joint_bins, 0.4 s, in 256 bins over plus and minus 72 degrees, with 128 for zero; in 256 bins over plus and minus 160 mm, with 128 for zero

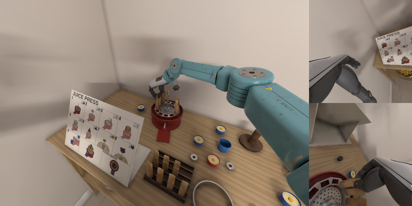R joints 96 31 -100 49 117 -47 -52, 682 -245 1035, 20 -12 -97, 56 83 1, 4, tips 15 37 124, 21 55 125, 4 56 125. L joints 82 69 -30 111 79 -106 31, 430 387 1268, 0 0 -100, -100 0 0, 96, tips 15 12 123, 21 -106 124, 4 -106 125. Torso joints 359. Base. Head -20 37. Camera 132 -30 1430, 75 -27 -60, -34 -94 0

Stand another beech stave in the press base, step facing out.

126 128 129 127 128 129 127 11 127 120 131 129 134 130 128 131 129 128 128 128 128 128 128 128 255 128 128 128 128 128 128 128 128 128 128 128 128 128 128 128
